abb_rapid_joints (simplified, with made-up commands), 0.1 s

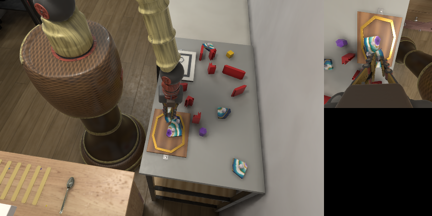R joints 27 19 45 100 1 15 60, 430 -204 954, 0 0 -100, -100 -2 0, 15. Torso joints 418. Base. Camera 398 -677 1792, 0 51 -86, 100 1 0
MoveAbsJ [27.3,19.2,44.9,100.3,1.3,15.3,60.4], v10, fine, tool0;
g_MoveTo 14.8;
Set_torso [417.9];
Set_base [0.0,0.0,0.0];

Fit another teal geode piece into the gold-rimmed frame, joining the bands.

MoveAbsJ [32.0,18.3,45.6,101.4,-0.4,14.2,72.8], v300, fine, tool0;
g_MoveTo 0.0;
